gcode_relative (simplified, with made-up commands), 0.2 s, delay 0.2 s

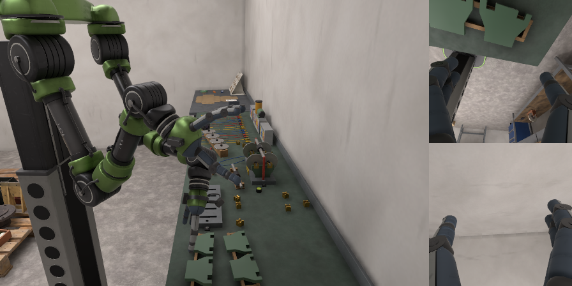R 603 -464 1393, 91 -42 -2, 2 -1 100, 126, tips 0 -75 146, 12 74 147, -12 74 147. L 464 -263 1028, -22 -6 -97, 22 -98 2, 118, tips 0 68 146, 12 -67 147, -12 -67 147. Base. Camera 609 -1006 1600, -8 93 -35, 100 8 -2

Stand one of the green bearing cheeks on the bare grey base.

T1 G91 G1 X-0.4 Y-0.3 Z-0.1
T2 G91 G1 X-0.3 Y-0.1 Z0.1 A0.0 B0.0 C0.0 S118.4
M100 (base) 5.1 -11.6 1.5
